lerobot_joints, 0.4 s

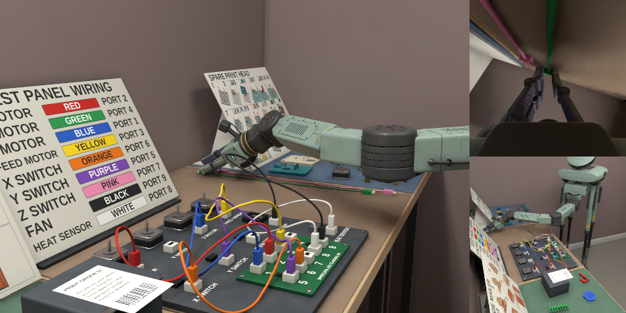R joints -3 88 91 83 -46 -41 109, 822 -526 874, 56 -66 -50, 60 74 -31, 15. Torso joints 601. Base. Camera 1065 800 1199, -23 -95 -22, -97 23 0
{"j1.pos": -3.0, "j2.pos": 88.1, "j3.pos": 91.1, "j4.pos": 82.9, "j5.pos": -46.4, "j6.pos": -40.6, "j7.pos": 108.6, "grip.pos": 13, "t1.pos": 600.7, "forward.pos": 0.0, "left.pos": 0.0, "turn_left.pos": 0.0}

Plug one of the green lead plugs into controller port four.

{"j1.pos": -1.7, "j2.pos": 92.1, "j3.pos": 90.5, "j4.pos": 80.5, "j5.pos": -56.3, "j6.pos": -44.0, "j7.pos": 113.8, "grip.pos": 7, "t1.pos": 600.6, "forward.pos": 0.0, "left.pos": 0.0, "turn_left.pos": 0.0}
